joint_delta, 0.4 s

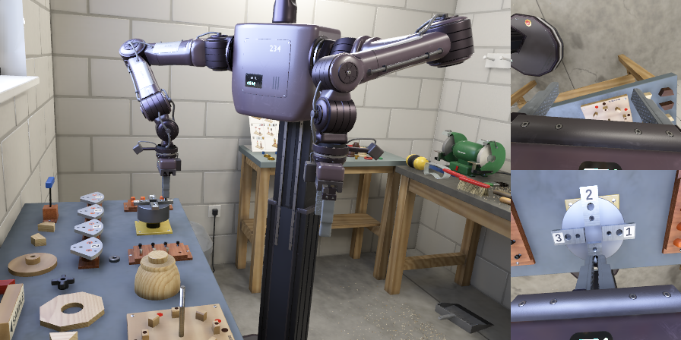R joints 81 70 -123 130 -58 -27 -2, 268 -257 117, 0 0 -100, -59 -81 0, 7. L joints 120 68 -133 105 -73 6 66, 439 381 253, 0 0 -100, 84 54 1, 110. Torso joints 914. Base. Camera 1192 745 552, -79 -56 -25, -59 80 7

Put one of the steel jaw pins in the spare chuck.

R494497498496507496497494 B500500500
